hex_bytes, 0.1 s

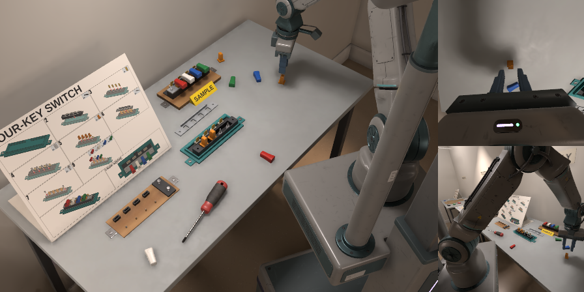R 212 1006 1244, 1 100 0, -29 0 -96, 28. Base. Camera 1076, 0 75 67, 100 -1 0

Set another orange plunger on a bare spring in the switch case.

8017FC8697FE801890BF4800800800
